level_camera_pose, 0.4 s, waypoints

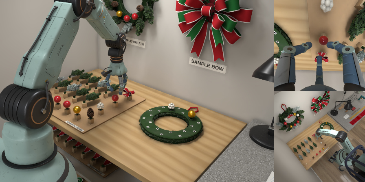R -74 579 1218, 4 100 5, -38 -2 93, 48, tips 0 -32 147, 28 16 147, -28 16 147. Base. Camera 690, 1 43 90, 100 -3 0
R482645554504600505462498593048t500500500i500500500m500500500 B500500500

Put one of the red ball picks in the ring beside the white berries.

R478645555504600505461497592048
